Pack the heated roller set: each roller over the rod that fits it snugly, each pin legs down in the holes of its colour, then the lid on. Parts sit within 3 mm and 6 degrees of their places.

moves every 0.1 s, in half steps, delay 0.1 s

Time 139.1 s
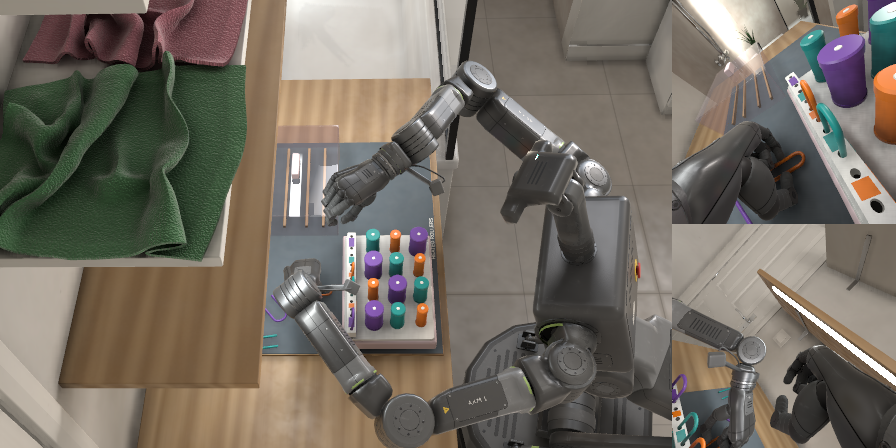C556 R493809457445576466445436446007t517530606i518563607m506543574r490540566l479539559e566817550 L483864454507600501506501400009t518470606i518438608m507456569r490460561l479461555e526836373

R481496459494492515500t500501500i500499500m500500501r500500499l501500500 L501444496508492486500
R488496476496496509500r499500500 L498438489514484475500m500500497r500499497l500500498
R495498490m500500501r500500501l500500501 L495434485519478467500
Ri500501500 L496434481523476462500
L496438481524476458500m500499498r499499499l500499499
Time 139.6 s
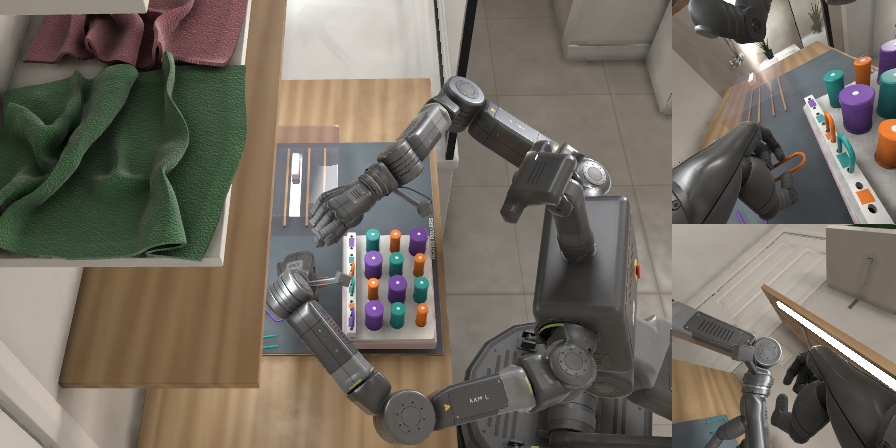C556 R488808448440570461454430445006t518532606i518562607m506543574r490540566l479539559e563819546 L483851452521597511516507402008t518471607i518438608m507456565r490459558l479460553e526834374

L497440480525474456500e500498494
L499440480523474455500e504498489
L499438480525474456500r500499499l500499499e506502483
L499440480525474456500
L499442480525472456500
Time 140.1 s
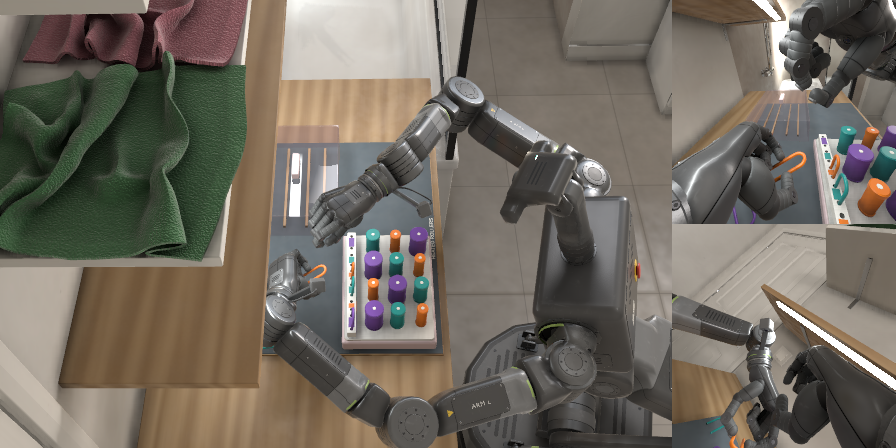C556 R488808448440570461454430446006t517532606i518562607m506543574r490540566l478539560e563819546 L482835448549578538542517411009t518470607i518438608m507455563r490458557l478459552e527834370

L502446484524474460500
L503452486520478463500
L502464490515484471500
L502476494509490482500
L503488499505496493500
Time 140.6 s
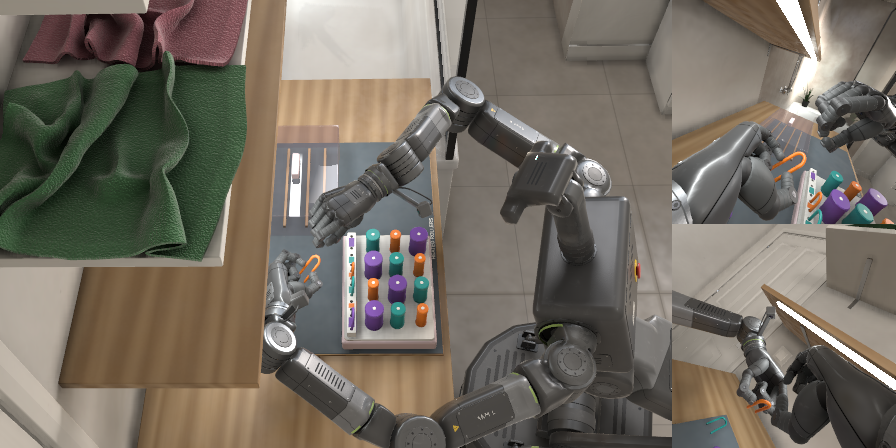C556 R488808448440570461454430446006t517532606i518562607m506543574r490540566l478539560e563819546 L482822445561550562564515425009t518470607i518438608m507455563r490458556l478458551e530837363

L504494501
hold
L504496501500500500500
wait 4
R503496503 L503498503
R505496504 L505498504
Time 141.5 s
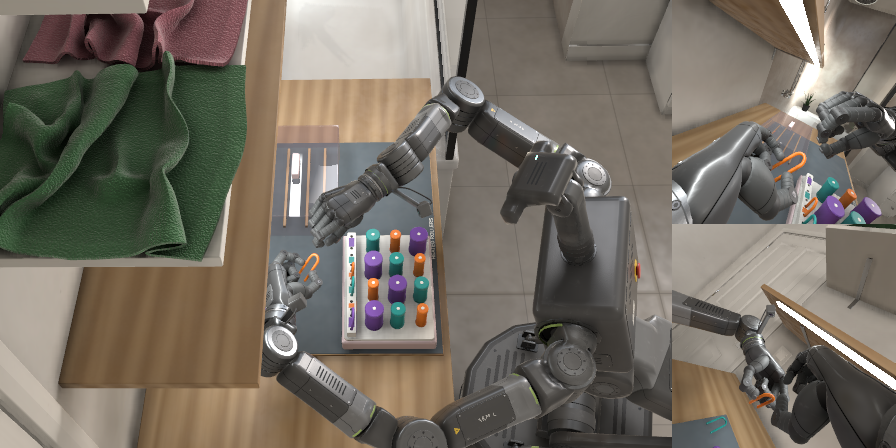C556 R488808448440570461454430446006t517532606i518562607m506543574r490540566l478539560e563819546 L482821444561547564566515426009t518470607i518438608m507455563r490458556l478458551e530837363

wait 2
L502498501
hold
R500502500499496502500
R494512498496492505500
R488522498493492508500
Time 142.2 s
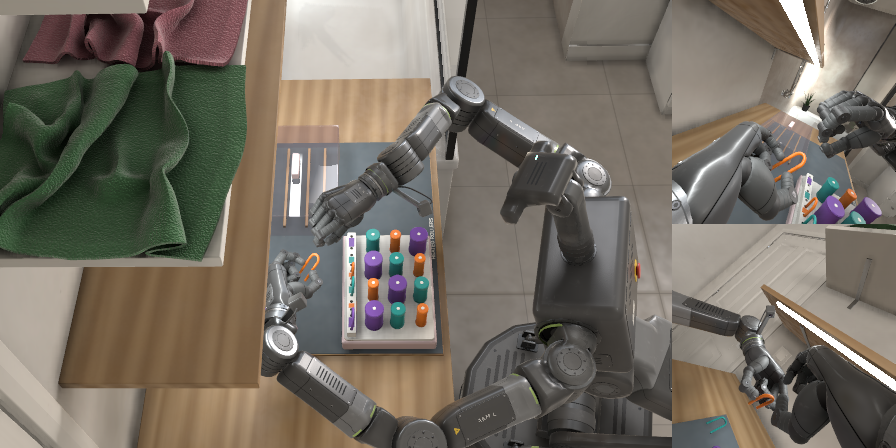C556 R488809448440569459455429445006t517532606i518562607m506543574r490540566l478539560e562820546 L482821444561547564566515426009t518470607i518438608m507455563r490458556l478458551e530837362

R486524497493492508500
R488520493496494505500
R489518489
R491512490
Lt500494496i501507497
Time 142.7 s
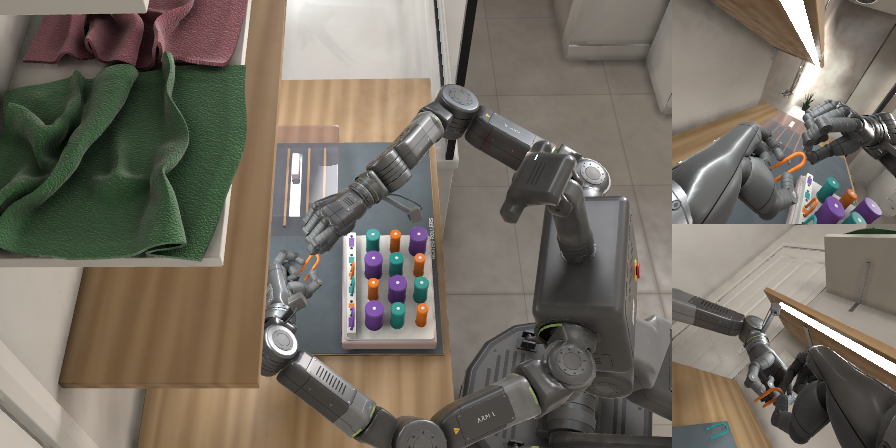C556 R484814447440565454461426446006t517532606i518562607m506543574r490540566l478539560e561826546 L482821445561547564566514426009t518470607i518438608m507455563r490458556l478458551e530837362

hold
R504498501 L503498503
Rt500505500i500496500
hold
Ri500496500
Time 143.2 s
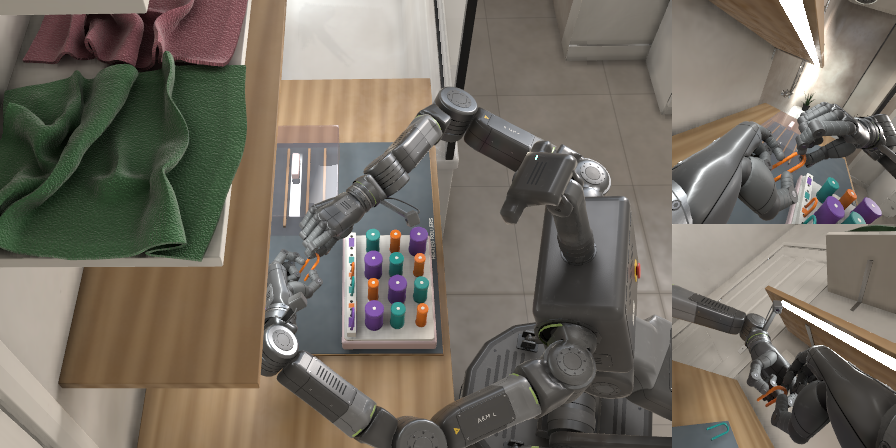C556 R483815446440565454461426446003t517534606i518561608m506543574r490540566l478539560e560826545 L482821445561547564566515426009t518470607i518438608m507455563r490458556l478458551e530837362

Ri500495500
Rt500501500i501495500
Rt500501500i501495500
Rt500502500i501495500
Rt500500499i500499499r500500499
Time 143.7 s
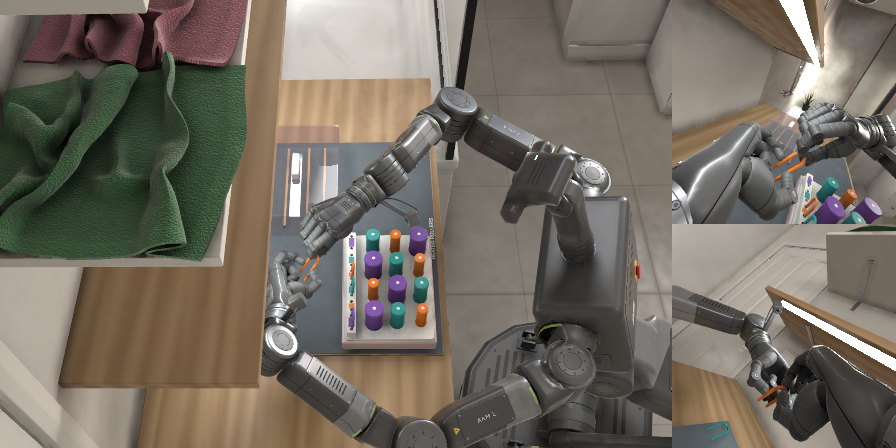C556 R483815446440565454461426446000t517537607i519554608m506543574r490540566l478539560e560826545 L482821445561547564566515426009t518470607i518438608m507455563r490458556l478458551e530837363

Rt500502498i500498498m500500497r500500497l501500498
Rt501503497i501497497
Rt501505498i501496498m500500497r500500497l501500497
Rm500500497r500500497l501500497
Rm500500497r500500497
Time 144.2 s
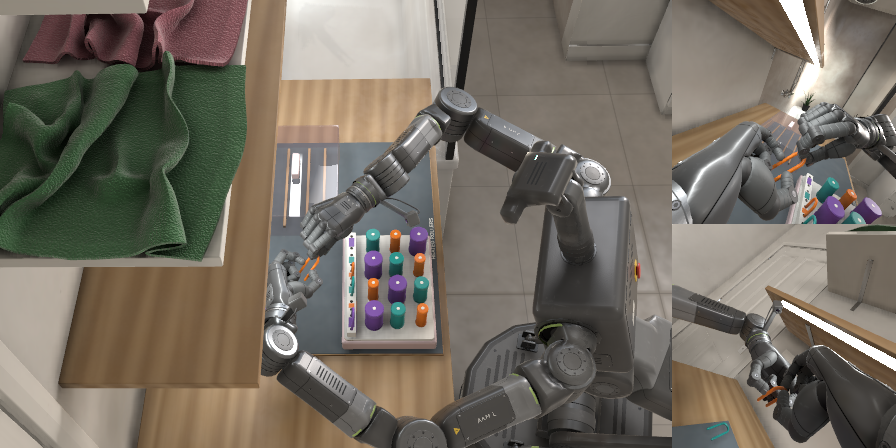C556 R483815446440565454461426446000t518537606i520554607m506543571r490540563l479539557e560826545 L482821445561547564566515426009t518470607i518438608m507455563r490458556l478458551e530837363

Rt500502499i500497499m500500497r500500497l500500498
Rt500501499i500498499m500500497l500501498
Rm500501498r500501499 Lt499496498i501506498
Lt500499499i501502499
Rm500500501 Lt500501500i500499500
Lt500502500
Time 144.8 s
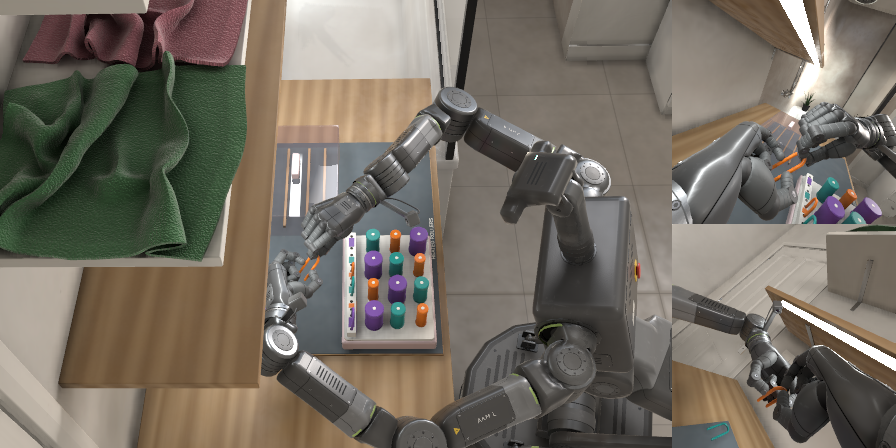C556 R483815446440565454461426446000t518537606i519553608m506544567r491541560l479540554e560826545 L482821445561547564566515426009t518470607i518438609m507455563r490458556l478458551e530837362

Lt500503501i499498500
Lt500503500i500497500
Lt499506501i499493500m500501504r500500503l501502502
Lt499504499i499494499m500501506r500501504l501502503
Lt499502499m500500506r500503504l500502505
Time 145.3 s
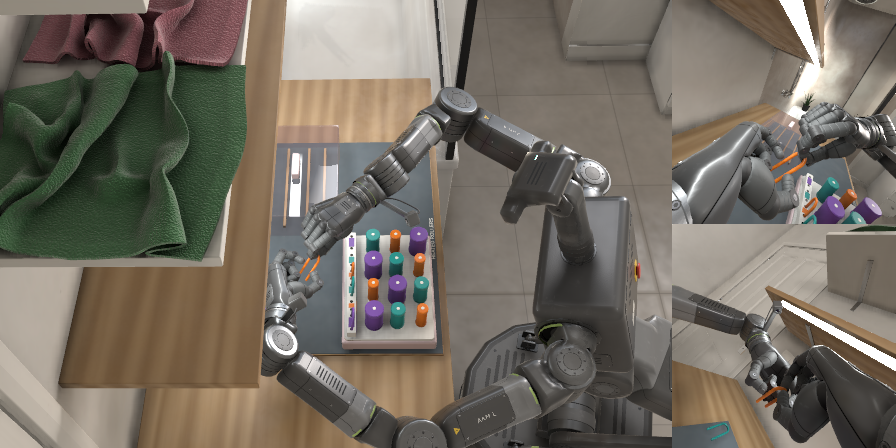C556 R483815446440565454461426446000t518537606i519553608m506544568r491541560l479540554e560826545 L482821445561547564566515426017t517476608i517432609m507456565r490458558l479459552e530837363

Rt500503499m500500499 Lm500500506r500502505
Rr499501500 L501496498m500500505r500500504
L490486488m499501504r500500504l501500502
Ri500497499r500501499 L476476474
L470470467m500500501r500500502l501500502
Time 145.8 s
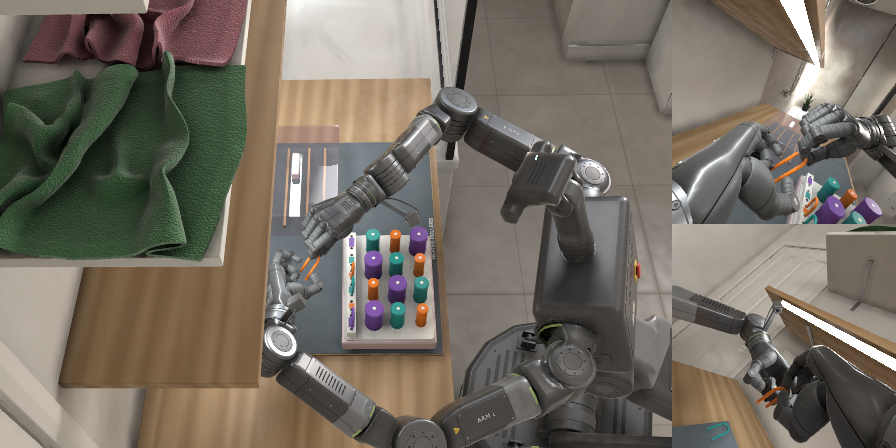C556 R483815446440565454461426446000t517537606i519553608m506544567r490541560l479540554e560826545 L481820444561547564566515426019t517477607i517430608m506456573r490459564l478461557e530837363

R504498501m500501499l500501499 L472476468m500500501l500500502
R509502499500506494500t501503499 L480488480496502505500r500500501
R517506496503516486500i501497498 L489508489494506511500
R526510488505528476500r499500499 L494526493488510519500
R529514485505536470500m500500499 L491538490484514526500t500501500i500499500
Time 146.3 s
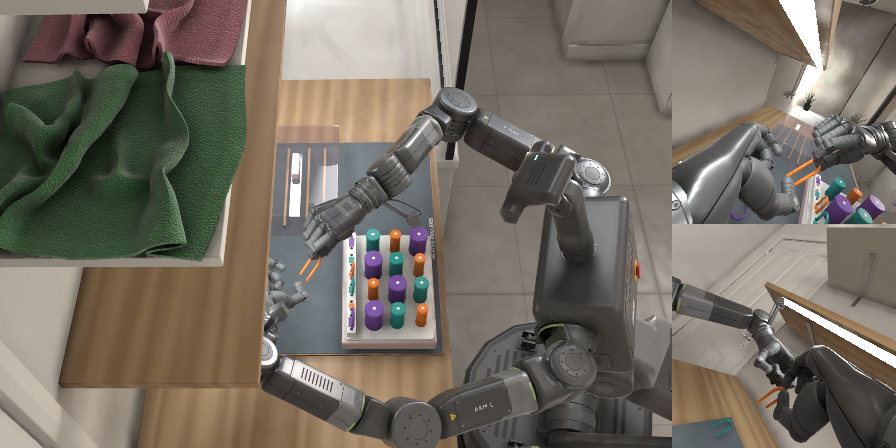C556 R485816446441568457455428447000t518537606i519553608m506544566r490542559l479541553e560826545 L475817437561550562564515425018t517477606i517430608m506457574r490460566l478461559e528832370

R532516482507542464500 L483550487477516534500
R533518487507544464500t500504498i500496498r500501499l500500499 L482560487474520539500i500499500
R535518486508544462500m500500499 L480566486473522543500t500501500
R533522487508544462500t501505498m500500498r500501498 L482566485473522543500t500501500i500499500e496488528
R531520486508544462500l500501499 L482568485470522544500
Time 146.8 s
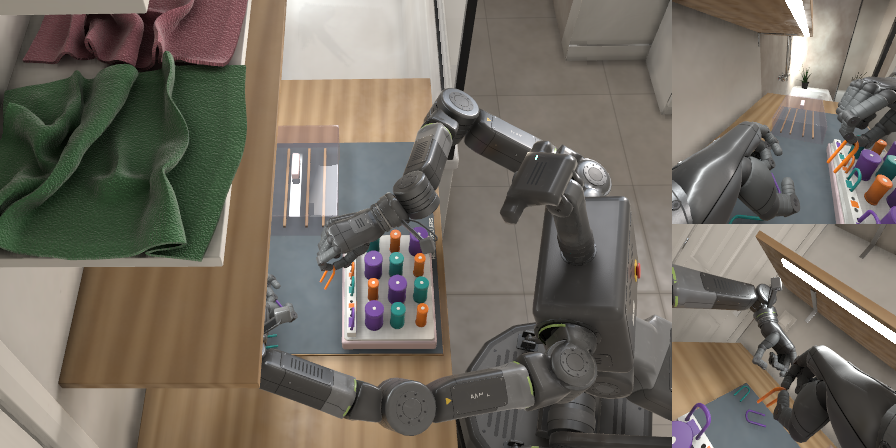C556 R493822442455588482418452469000t517537606i519553607m506544565r490543558l478541552e558812530 L469833432548579539545516412020t517478606i517429608m506457574r490460566l478461559e525828379

R531522486507542464500 L483566483470522544500t500501500i500499500
R528526487509540465500e504464427 L482566485473522543500
R525528490508536469500e512458434 L484566485474522541500t500501500i500499500
R517530494505524481500e514466458 L488558487478518536500
R511528498502512490500e513476483 L491546490480514531500
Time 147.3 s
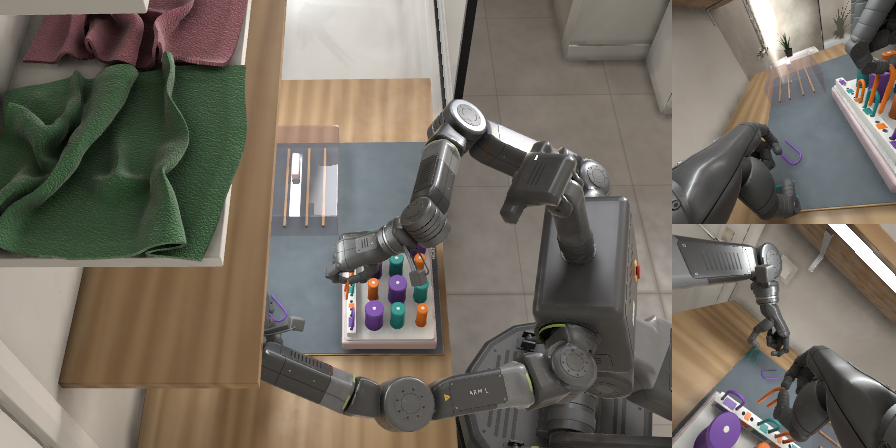C556 R500829439480598500402480498000t518537606i519553608m506544563r490543556l478542551e560802514 L463852427520597511523506403022t517479606i517427608m506457574r490460566l478461559e526830376

R506520502 L493530495486510520500
L496520499491506514500
hold
hold
hold
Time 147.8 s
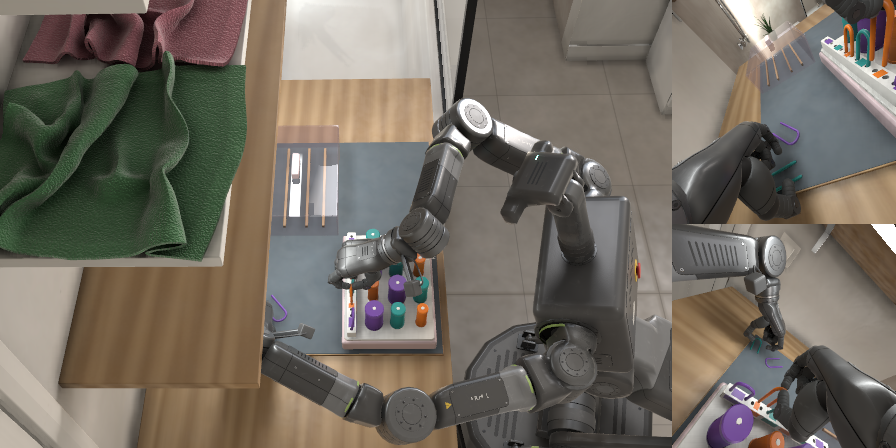C556 R501833439482598501402482500000t518537606i519553608m506544563r490543556l478542551e561801514 L460858425507600501517500401023t517479607i517427608m506457574r490460566l478461559e527832373

hold
hold
R502504501498508499500
R503512499494516498500
R503518499494514498500 L502498501500502500500
R502516501496508500500
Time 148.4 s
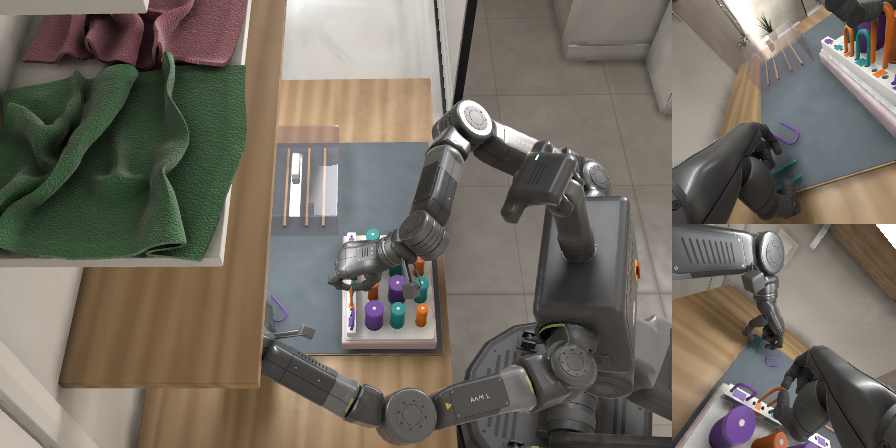C556 R501834439483599500402483505000t518537606i519553608m506544563r490543556l478542551e561801512 L460858425507600501517500401023t517479607i517427608m506457574r490460566l478461559e527832373

R504516501
R504516501500502500500
R504518501
R502520501
R501514503
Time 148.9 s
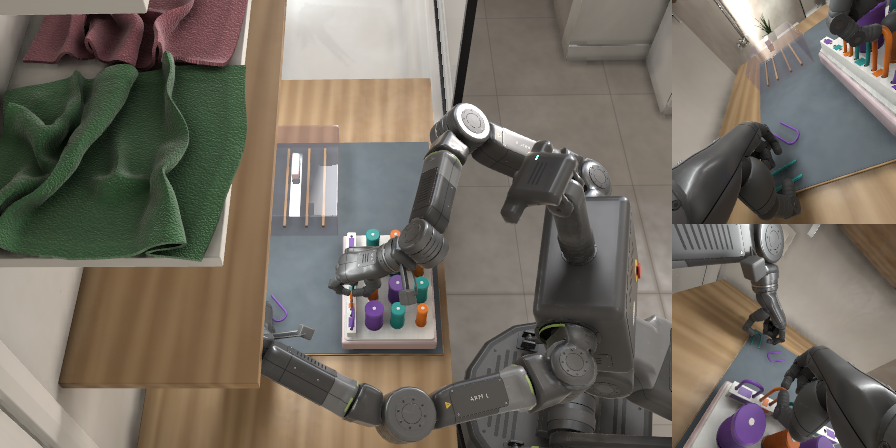C556 R501839439483599499402484510000t518537606i519553608m506544563r490543556l478542551e560803512 L460858425507600501516500401023t517479607i517427608m506457574r490460566l478461559e526832374

hold
hold
hold
Rt501503499 L506510500
Rt500501500i500499500 L509522499500498500500
Rt500499500i500501500 L508530497
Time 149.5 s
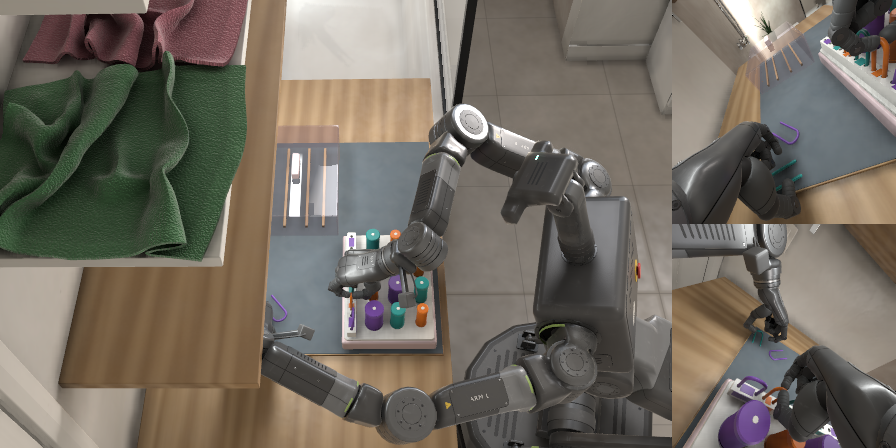C556 R501841439483599499402484510000t518537606i519553608m506544563r490543556l478542551e559804513 L460859425507600501516500401023t517479607i517427608m506457574r490460566l478461559e526832373

Rt500499500 L505526498
Rt500498499i500502499 L504520501
R504494501t500497500i500503500 L503510503t500497500i500503500
R504476501t500495500i499504500 Lt501491500i501508500
R502458505498500499500t500497500i499505500m500499503r500499502l500499501 Lt501488500i501512500
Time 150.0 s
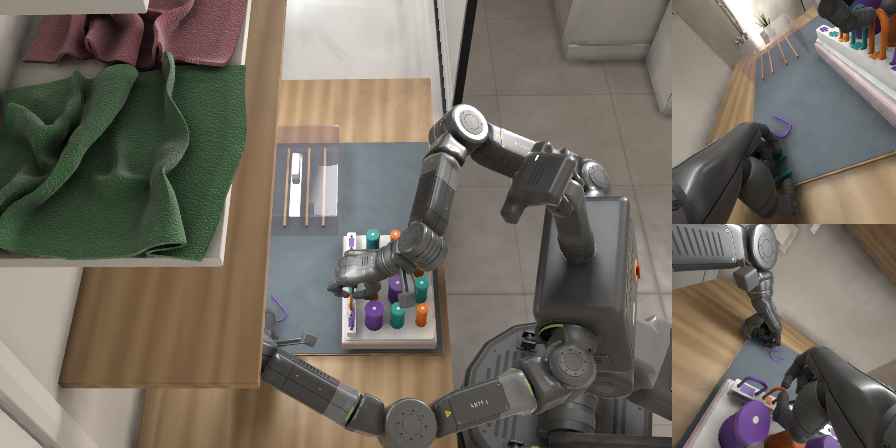C556 R501841439484599499402484510001t518534606i519556608m506544563r490543556l478542551e560803513 L461865425507600502517500401021t517478606i517428608m506457574r490460566l478461559e527836370

R504446523493498495500t500499500m500500506r500498504l501497503e520470516 L504502500
R505442549490498488500t500501500i500503500m500499507r500499503l500499503e523472541 Lt500496500i500501500
R510446576484496481500m500500506r500497504l501499505 Lt500503498i501503498m500500499
R510458593479496475500m500500502r500499506l501499504 Lt500501498i501506497m500500497r500500497l500500498
R510466604476496472500m500500502l501499504 Ll501500497
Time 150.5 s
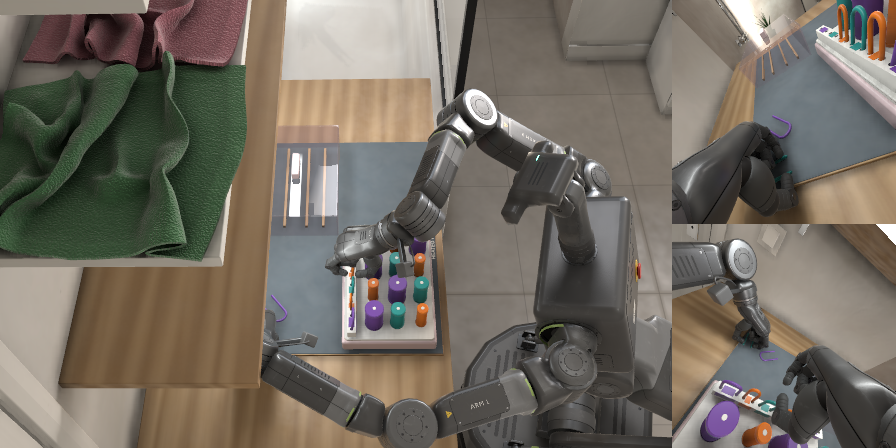C556 R503828449493599490401494509004t517533606i518561608m506543571r490540561l478540556e564800525 L461865424507600502517501401013t517473606i517434608m506457574r490460566l478461559e527836370

R511466607475496471500t500499500m500500502 L503498499t500498500m500500497r500500497
R515466608475494471500m500500503l500500502 L503492499t500496499i501505499m500500497r500500497l501499498
R515468608475494471500r500500501 L503484499i501506498m500500497r500500497l500500498
R513470607475494471500 L504470501t500496498i501507498m500500497l500500498
R512470609475494469500 L507458505500502504500t500496498i501507497m500500497r500500497l500500498e499476508
